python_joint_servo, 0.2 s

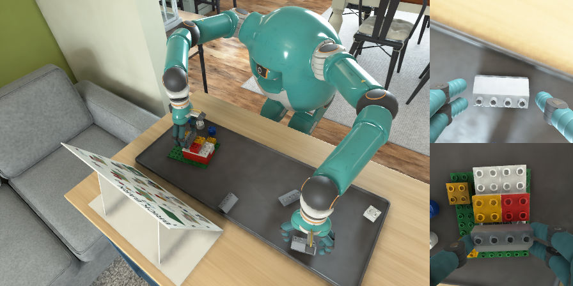R joints 136 23 -91 49 111 -90 27, 602 55 96, -1 0 -100, 90 44 0, 57, tips 0 -36 145, 12 38 146, -12 38 146. L joints 116 85 -95 57 -72 84 -63, 579 545 34, -1 1 -100, 53 -85 -1, 76, tips 0 47 146, 12 -46 147, -12 -45 147. Torso joints 336. Base. Camera 921 679 775, -39 -57 -72, -77 63 -8
right.servo_j([2.373, 0.409, -1.580, 0.859, 1.941, -1.566, 0.479])
right.gripper.move(0.057)
right.move_thumb(0.000, -0.036, 0.145)
right.move_index(0.012, 0.038, 0.146)
right.move_middle(-0.012, 0.038, 0.146)
left.servo_j([2.025, 1.485, -1.658, 0.989, -1.261, 1.463, -1.093])
left.gripper.move(0.076)
left.move_thumb(0.000, 0.047, 0.146)
left.move_index(0.012, -0.046, 0.147)
left.move_middle(-0.012, -0.045, 0.147)
torso.move(0.336)
base.move(0.000, 0.000, 0.000)

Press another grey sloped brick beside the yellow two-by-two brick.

right.servo_j([2.356, 0.407, -1.581, 0.871, 1.930, -1.550, 0.477])
right.gripper.move(0.042)
right.move_thumb(0.000, -0.001, 0.133)
right.move_index(0.012, 0.009, 0.139)
right.move_middle(-0.012, 0.009, 0.140)
left.servo_j([2.009, 1.484, -1.657, 0.993, -1.258, 1.446, -1.091])
left.move_index(0.012, -0.047, 0.147)
left.move_middle(-0.012, -0.046, 0.147)
